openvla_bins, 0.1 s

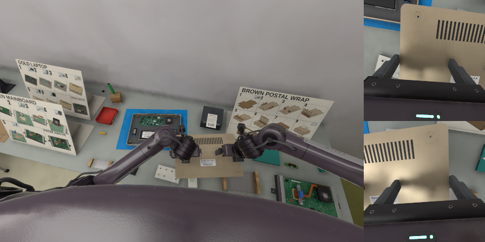R 218 148 708, -6 30 95, 100 1 6, 102. L 18 153 707, 4 29 95, 100 -6 -3, 102. Base. Camera 813, 0 -52 -85

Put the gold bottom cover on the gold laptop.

128 128 128 128 128 128 232 128 128 128 128 128 128 232 138 146 135
